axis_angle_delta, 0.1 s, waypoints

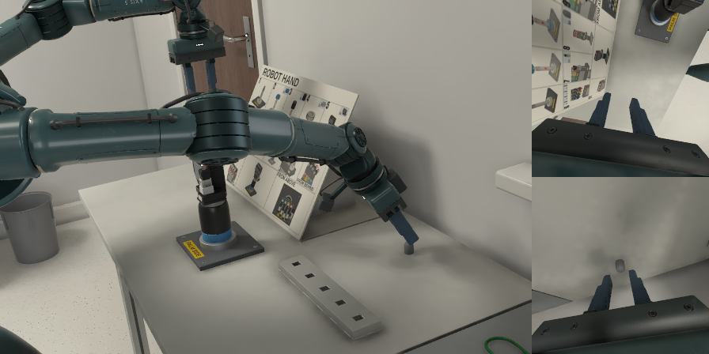R 689 -345 44, 46 -21 -86, 41 91 -1, 31. L 573 136 255, 1 0 -100, -99 17 -1, 34. Base. Camera -57 -1090 567, 50 79 -36, 82 -56 -10

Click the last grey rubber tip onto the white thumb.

right position: 0.2 0.1 -1.3; rotation: 0.40 -0.52 -0.75 0.3; gripper: 3.1
left position: 0.0 -0.1 0.1; rotation: -0.56 -0.53 -0.64 0.3
base: -0.1 0.0 0.0
